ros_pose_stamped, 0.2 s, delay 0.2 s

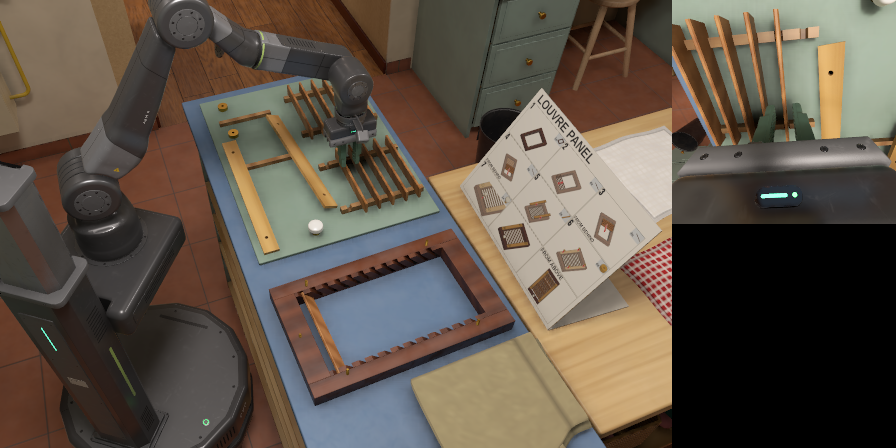R 352 -494 962, 0 0 -100, -59 80 0, 22. Base. Camera -695 -747 2001, 62 17 -76, 27 -96 0
pose: {position: {x: 0.3520, y: -0.4940, z: 0.9623}, orientation: {x: 0.313, y: -0.950, z: 0.000, w: 0.001}}
gripper: {position: 0.0224}
base: {forward: 0.0000, left: 0.0000, turn_left: 0.000}

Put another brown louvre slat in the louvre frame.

pose: {position: {x: 0.3551, y: -0.4934, z: 0.9598}, orientation: {x: 0.314, y: -0.950, z: 0.000, w: 0.001}}
